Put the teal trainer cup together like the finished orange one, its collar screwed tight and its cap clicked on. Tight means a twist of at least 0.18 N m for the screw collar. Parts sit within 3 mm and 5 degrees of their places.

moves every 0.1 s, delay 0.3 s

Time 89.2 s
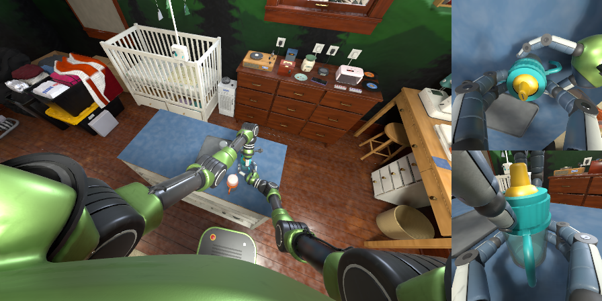C557 R536719368472518594596500529058t500462645i512536647m488537647e563649259 L536705369501600510495510401055t500537644i512463647m488464646e490624311

L499499499501518500500
L499499499501518500500
L499499499501518500500
L499499499500518501500
L499499499500517501500
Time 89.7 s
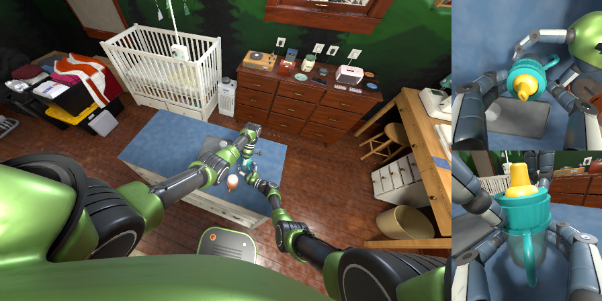C557 R536719368472518594596500529058t500462645i512536647m488537647e563649259 L536705369503600509469509405055t500537644i512463647m488464646e492622312

L499499499500517500500
L499499499500518500500
L499499499500518500500
L499499500501518500500
L499499500501518500500
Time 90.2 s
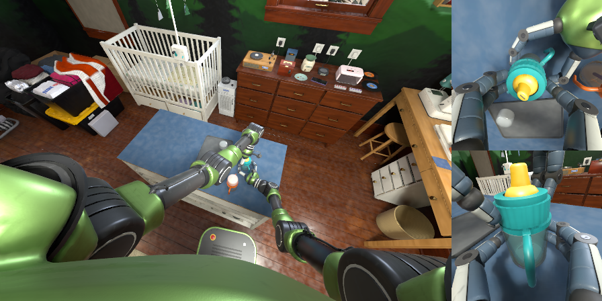C557 R536719368472518594596500529058t500462645i512536647m488537647e563649259 L536705369505600508446509416055t500537644i512463647m488464646e494621312

L499499499501518500500
L499499499500515501500
L499500499500511501500
R499499499500500500500 L499499499500497500500
hold
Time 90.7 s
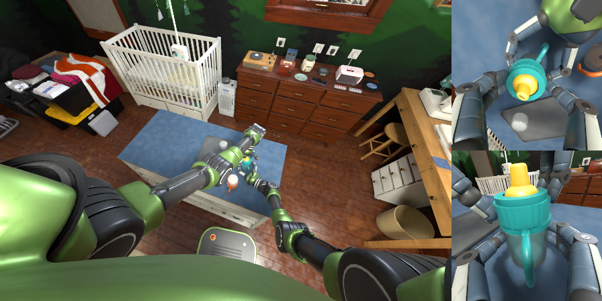C557 R536719368472518595596500528058t500462645i512536646m488537646e563649258 L536705369507600507427510433055t500537644i512463647m488464646e495621311

hold
hold
hold
R500499499 L499498499t500481496i500516497m500516497
Lt500497500i500503500m500503500
